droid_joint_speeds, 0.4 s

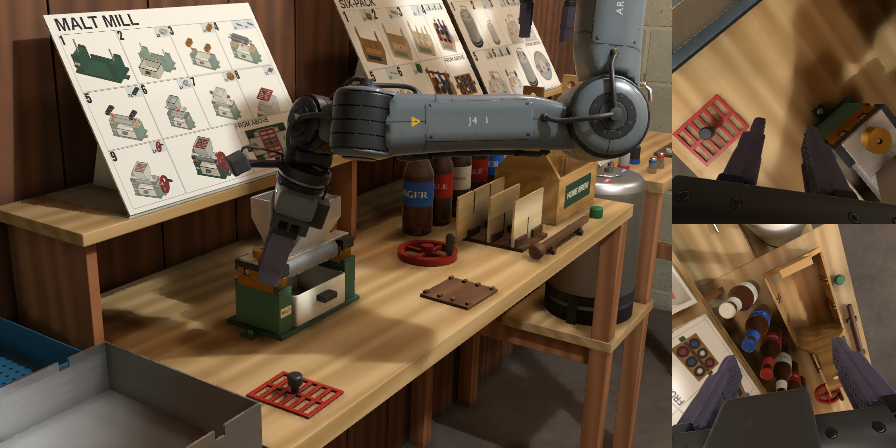R joints -36 117 18 117 -60 10 -124, 396 -420 1174, 3 2 -100, -98 22 -2, 94. L joints -12 12 40 97 -51 -67 -123, 354 537 934, 28 18 -94, 64 -76 5, 38. Torso joints 709. Base. Camera -347 1329 1332, 57 -76 -30, -80 -60 0

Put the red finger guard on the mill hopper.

[0.00, 0.00, 0.00, 0.00, 0.00, 0.00, 0.00, 0.00, -0.76, 0.13, -0.11, -0.21, 0.87, 1.52, -0.98, 0.59, 0.001, 0.000, 0.000, 0.000]
